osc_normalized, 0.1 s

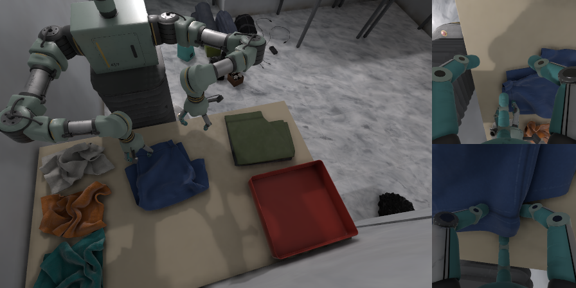R 446 -25 17, 5 8 -100, -42 -90 -9, 50, tips 0 -34 147, 28 17 146, -27 16 147. L 419 240 151, 1 0 -100, 86 50 1, 81, tips 0 48 147, 42 -24 147, -42 -25 147. Base. Camera 886 153 897, -41 16 -90, 27 96 5

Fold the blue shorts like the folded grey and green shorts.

[-0.001, 0.010, 0.000, 0.000, 0.000, 0.000, 0.41, 0.000, 0.008, 0.001, 0.000, 0.000, 0.000, 0.006, -0.003, 0.000, 0.000, 0.000, 0.000, 0.000, 0.000, 0.000, -0.14, 0.000, 0.000, 0.000, 0.000, 0.000, 0.000, 0.000, 0.000, 0.000, 0.000, 0.000, 0.000]
